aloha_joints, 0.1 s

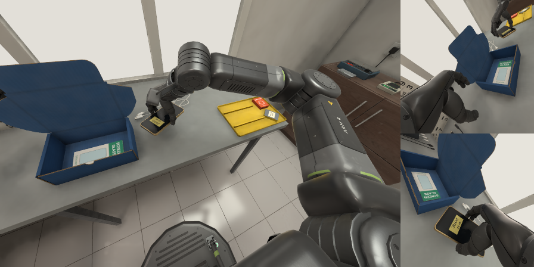R joints 106 42 -81 114 72 -71 43, 519 -76 116, 0 0 -100, 84 54 0, 67, tips 15 6 125, 24 88 126, 6 88 125, -10 43 56, -22 42 51. L joints 93 86 -65 103 117 -58 -30, 504 363 165, 19 -18 -97, -70 67 -26, 65, tips 15 -7 124, 24 -87 125, 7 -87 125, -10 -41 67, -21 -39 60. Torso joints 142. Base. Head -24 40. Camera 184 -34 448, 53 -31 -79, -40 -91 9
[1.630, 1.493, -1.132, 1.799, 2.040, -1.021, -0.524, 0.68, 0.015, -0.007, 0.124, 0.024, -0.087, 0.125, 0.007, -0.087, 0.125, -0.010, -0.041, 0.067, -0.021, -0.039, 0.060, 1.847, 0.725, -1.410, 1.994, 1.253, -1.242, 0.744, 0.70, 0.015, 0.006, 0.125, 0.024, 0.088, 0.126, 0.006, 0.088, 0.125, -0.010, 0.043, 0.056, -0.022, 0.042, 0.051, 0.142, 0.000, 0.000, 0.000, -0.420, 0.699]

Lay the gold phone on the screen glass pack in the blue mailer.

[1.630, 1.493, -1.132, 1.799, 2.042, -1.020, -0.525, 0.68, 0.015, -0.006, 0.124, 0.023, -0.087, 0.125, 0.006, -0.087, 0.125, -0.010, -0.041, 0.066, -0.020, -0.039, 0.059, 1.878, 0.494, -1.437, 1.950, 1.131, -1.393, 1.083, 0.54, 0.016, 0.023, 0.124, 0.023, 0.081, 0.126, 0.006, 0.078, 0.124, -0.010, 0.042, 0.056, -0.021, 0.041, 0.051, 0.142, 0.000, 0.000, 0.000, -0.420, 0.699]
